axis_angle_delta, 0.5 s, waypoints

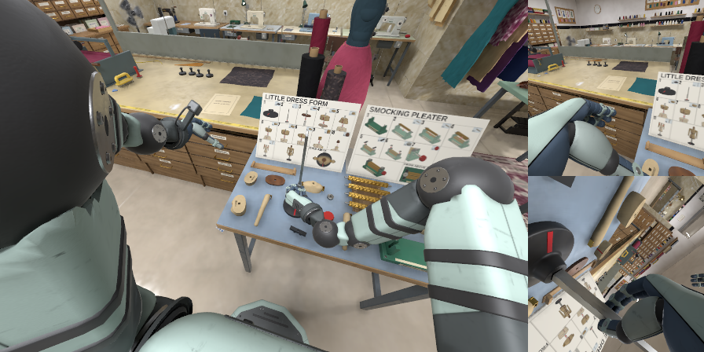R 526 6 120, 97 -4 -23, 3 100 -3, 9, tips 12 26 105, 20 48 105, 7 47 104, -8 36 47. L 481 263 321, 51 -50 -70, -71 -71 -1, 81, tips 13 10 103, 18 -89 104, 3 -89 105, -11 -90 102. Base. Head 15 49. Camera 130 22 614, 64 18 -75, 27 -96 0

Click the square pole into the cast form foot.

right position: 0.0 -0.1 -0.5; rotation: 0.97 -0.21 -0.06 0.9; gripper: 0.0; thumb: 0.1 1.7 -0.5; index: -0.1 -0.5 -0.2; middle: -0.3 -1.0 -0.5; ring: 0.0 -0.1 0.1
left position: 0.0 0.0 0.0; rotation: -0.08 1.00 -0.02 0.1
base: 0.0 0.0 0.0
